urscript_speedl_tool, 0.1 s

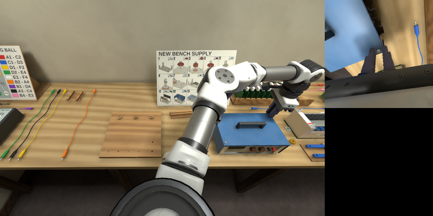R 501 504 420, 0 100 0, 19 0 98, 16. Base. Head 0 48. Camera 612, 0 74 67, 100 0 0

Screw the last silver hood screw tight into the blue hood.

speedl(in_tool([-0.004, -0.001, -0.001, 0.00, 0.00, 0.00]), a=5)
rq_move(254)
set_base([0.000, 0.000, 0.00])
set_head([0.00, 0.00])
